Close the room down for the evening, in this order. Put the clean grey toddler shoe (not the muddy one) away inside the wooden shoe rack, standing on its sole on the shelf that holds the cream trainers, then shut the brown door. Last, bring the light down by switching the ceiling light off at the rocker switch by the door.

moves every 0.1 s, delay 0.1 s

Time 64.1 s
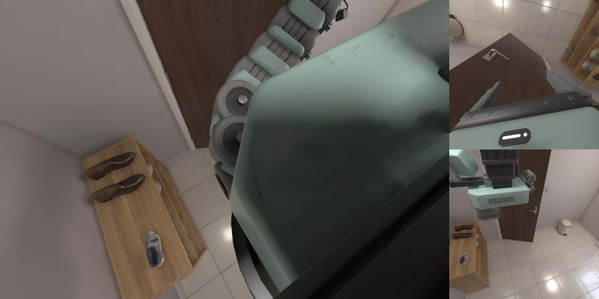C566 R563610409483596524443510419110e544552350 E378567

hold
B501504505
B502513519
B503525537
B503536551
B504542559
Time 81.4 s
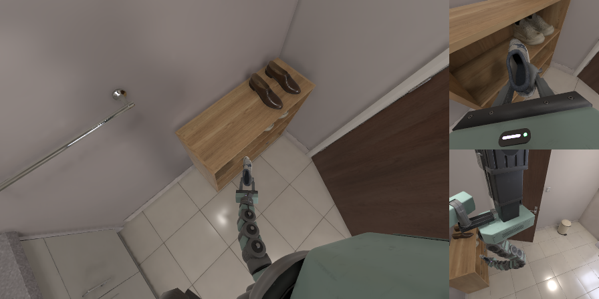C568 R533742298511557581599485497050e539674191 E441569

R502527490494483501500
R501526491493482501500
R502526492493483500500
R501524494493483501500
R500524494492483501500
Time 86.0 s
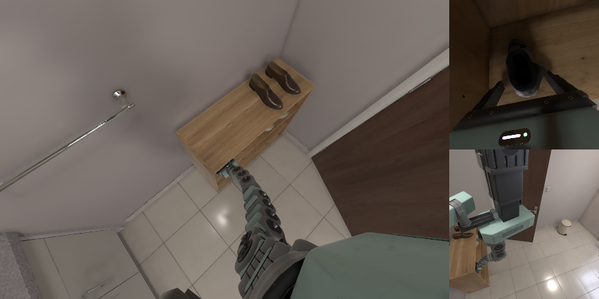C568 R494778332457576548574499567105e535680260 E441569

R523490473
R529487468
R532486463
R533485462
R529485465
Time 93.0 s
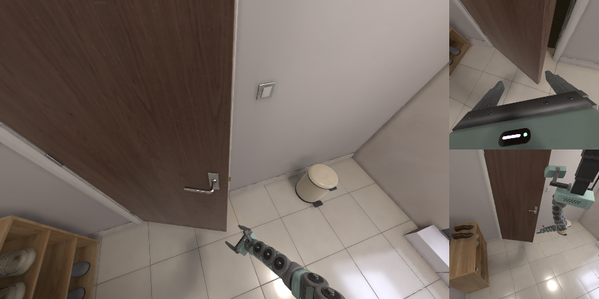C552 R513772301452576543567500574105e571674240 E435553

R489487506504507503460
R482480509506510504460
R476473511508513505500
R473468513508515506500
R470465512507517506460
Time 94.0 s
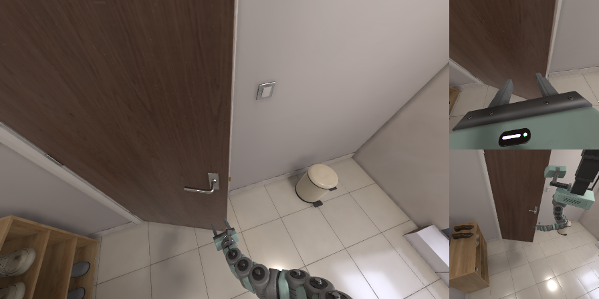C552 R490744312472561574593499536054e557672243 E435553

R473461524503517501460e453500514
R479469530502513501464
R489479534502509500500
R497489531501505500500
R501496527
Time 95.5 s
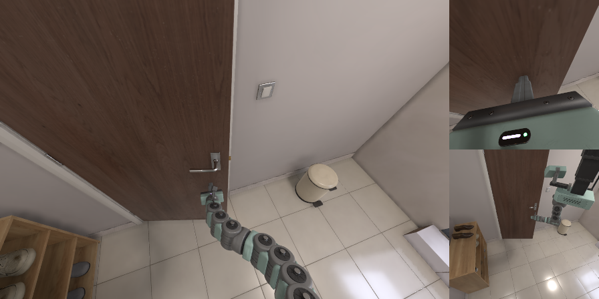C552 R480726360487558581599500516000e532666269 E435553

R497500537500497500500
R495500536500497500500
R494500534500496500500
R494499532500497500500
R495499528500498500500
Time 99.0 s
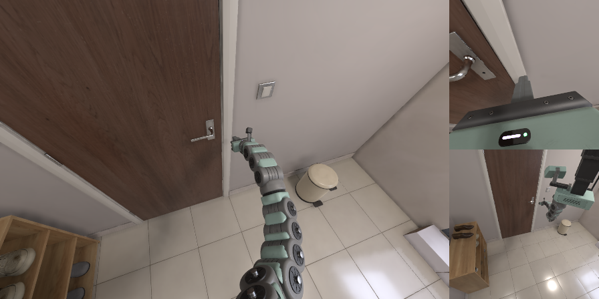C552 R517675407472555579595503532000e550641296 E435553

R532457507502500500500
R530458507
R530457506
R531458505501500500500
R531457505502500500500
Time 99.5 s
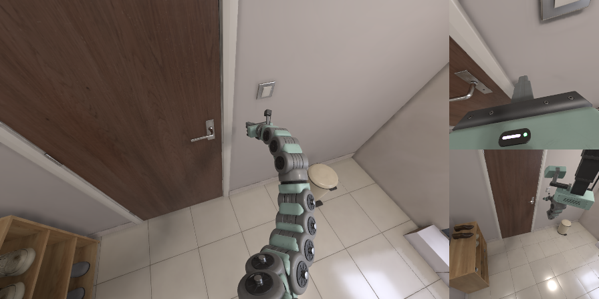C552 R534651411472553580595502532000e560628299 E435553

R531457505
R531458505501500500500
R530456505502500499500
R529458504
R521464512501501499500
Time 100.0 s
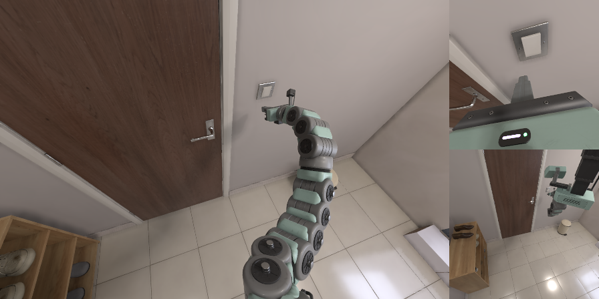C552 R549630413472551581595501532000e567617303 E435553

R508479523
R497490527
R494496524
R496501515
hold
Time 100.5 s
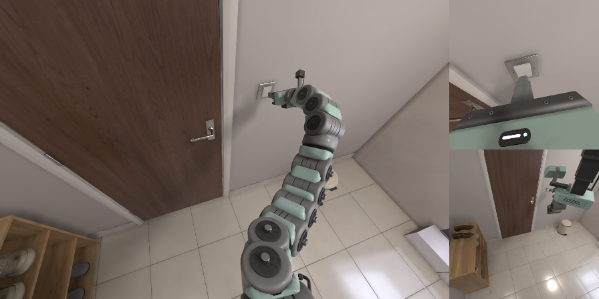C552 R554619423472550582595500532000e562605314 E435553

hold
hold
hold
hold
R499500500
R498500499
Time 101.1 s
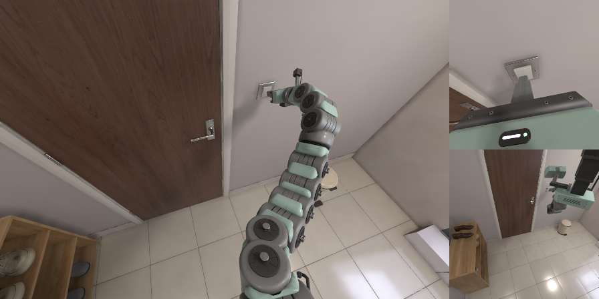C552 R553619425473550582595500531000e561605315 E435553

hold
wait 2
R500500501
R499501503
R499501505
R498500506
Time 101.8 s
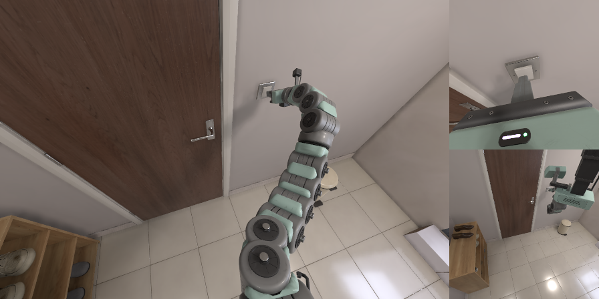C552 R553619425473550582595500531000e560605315 E435553

R498500505
R498501505
R498502505
R497501505
R498500505
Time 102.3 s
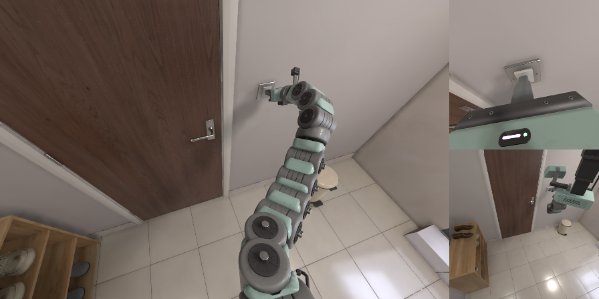C552 R552620428473550582595500531000e558604318 E435553

R497500507
R497500508
R496500508
R500499502
R499500501
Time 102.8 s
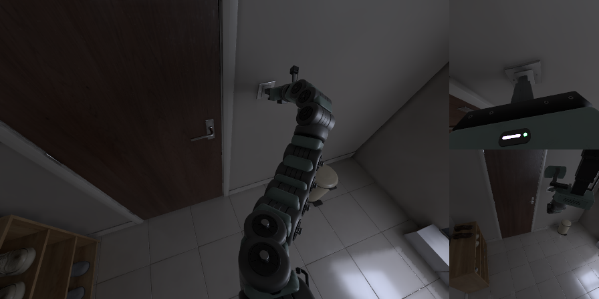C552 R552619429473551582595500531000e557602320 E435553

hold
hold
hold
hold
R503501488500500500540
R507503474499500500540
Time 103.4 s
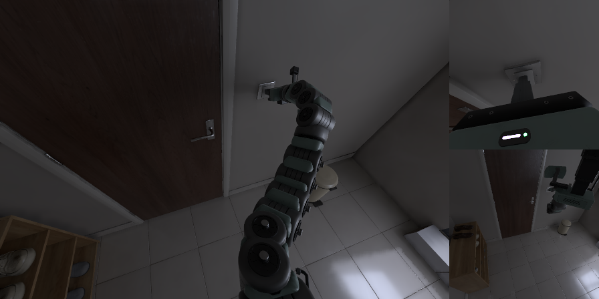C552 R552619429473550582595500531000e557603319 E435553

R512513462496500498540
R514520457492499498540
R516528454489499497540
R516530455487499496540e525508478
R512527463488500497540
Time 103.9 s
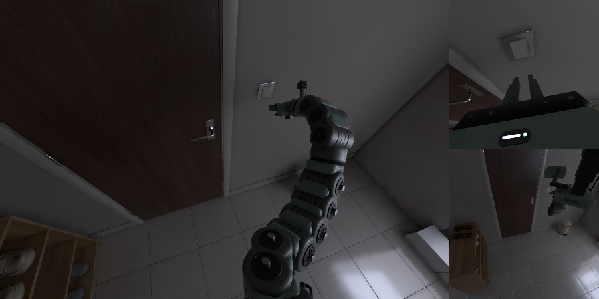C552 R558629407476561575595500531027e569609304 E435553

R510519473491500498540
R505511485495499499540
R503504494498499499540
R500501499499500500540
R499501500499500500540
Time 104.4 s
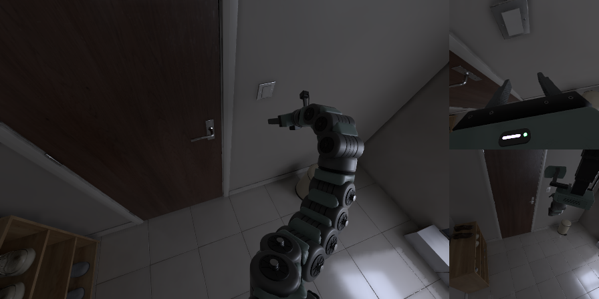C552 R562636397478569569595500531072e574611298 E435553

R499500500500500500533
hold
hold
hold
hold
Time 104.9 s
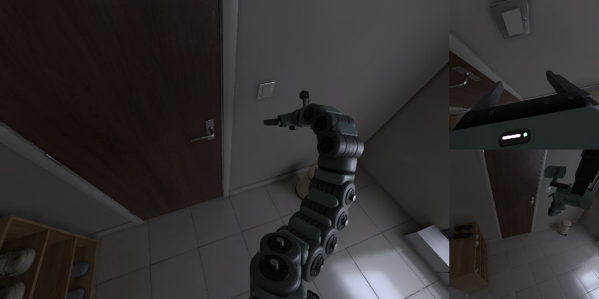C552 R562636398478569569595500531110e574611298 E435553

hold
hold
hold
hold
hold
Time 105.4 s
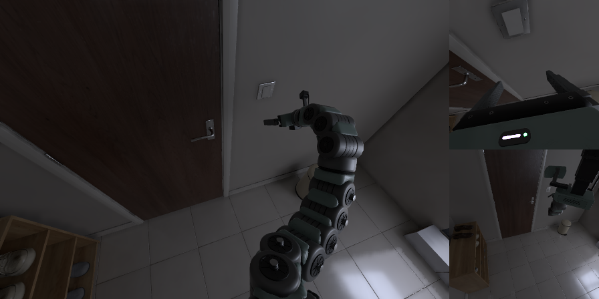C552 R561636397478569569595500531110e574611298 E435553

hold
hold
hold
hold
hold
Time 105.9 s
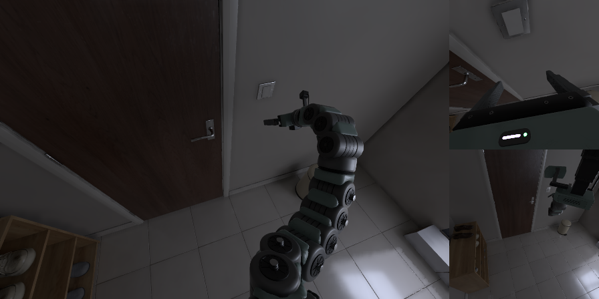C552 R561636397478569569595500531110e574611298 E435553

done
